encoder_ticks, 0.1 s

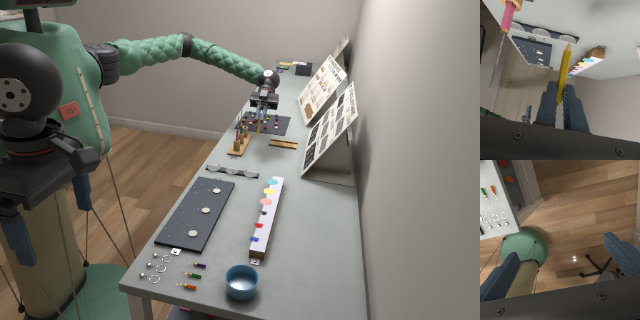R joints 19 109 -6 123 112 -91 30, 508 -538 1192, 0 0 -100, 0 -100 0, 110. L joints 84 81 -92 110 -34 62 98, 643 386 1015, -1 -87 -50, 100 -1 0, 10. Torso joints 654. Base. Camera 834 -859 1526, -18 86 -48, 97 23 4
2262,3283,1982,3453,3325,1010,2387,110,2999,2973,1003,3298,1663,2749,3158,10,654,0,0,2048

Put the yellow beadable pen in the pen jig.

2261,3283,1983,3453,3325,1010,2387,110,2985,3022,1011,3292,1677,2794,3120,6,654,0,0,2048
